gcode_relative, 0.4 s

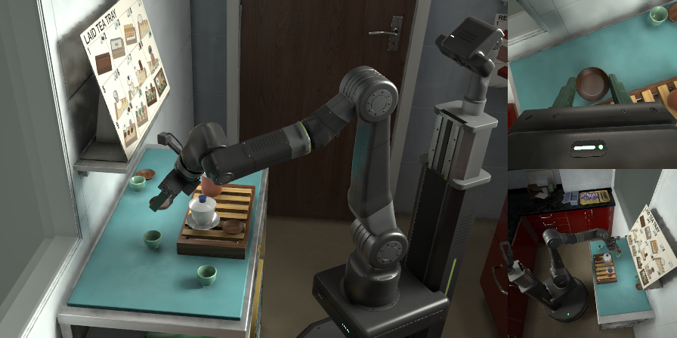R 575 -213 144, 41 -41 -82, -72 -69 -1, 54. Base. Camera 884 890 927, -39 -76 -52, -90 44 2

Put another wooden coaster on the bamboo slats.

G91 G1 X-90.2 Y-22.0 Z14.9 A0.7 B-0.2 C-11.0 S44.1
